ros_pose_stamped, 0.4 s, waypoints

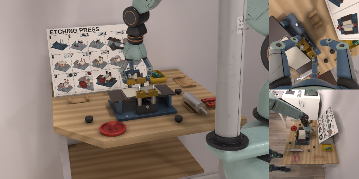R 522 236 99, 20 -1 -98, 44 -89 10, 68, tips 0 -48 146, 24 14 143, -42 27 147. Base. Camera -558 561 482, 89 -27 -36, -30 -95 -2
pose: {position: {x: 0.5223, y: 0.2362, z: 0.0989}, orientation: {x: 0.968, y: 0.228, z: 0.098, w: 0.027}}
gripper: {position: 0.0675}
thumb: {thumb_x: 0.0000, thumb_y: -0.0480, thumb_z: 0.1465}
index: {index_x: 0.0236, index_y: 0.0139, index_z: 0.1433}
middle: {middle_x: -0.0417, middle_y: 0.0274, middle_z: 0.1466}
base: {forward: 0.0000, left: 0.0000, turn_left: 0.000}

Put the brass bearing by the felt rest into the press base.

pose: {position: {x: 0.5222, y: 0.2361, z: 0.0971}, orientation: {x: 0.968, y: 0.228, z: 0.098, w: 0.028}}
gripper: {position: 0.0773}
thumb: {thumb_x: 0.0000, thumb_y: -0.0537, thumb_z: 0.1465}
index: {index_x: 0.0286, index_y: 0.0170, index_z: 0.1433}
middle: {middle_x: -0.0471, middle_y: 0.0298, middle_z: 0.1465}
base: {forward: -0.0002, left: -0.0001, turn_left: 0.000}
